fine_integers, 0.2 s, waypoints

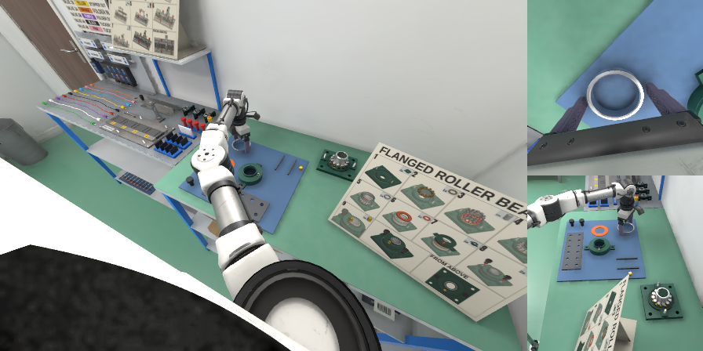R 795 423 880, 0 0 -100, -51 -86 0, 105. Base. Head 26 50. Camera 239 34 1437, 58 28 -77, 44 -90 0
79505,42331,88041,30273,-8363,-31,10482,0,0,0,4511,8715

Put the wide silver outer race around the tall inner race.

79506,42331,88048,30278,-8361,-17,8493,-18,10,1,4486,8706
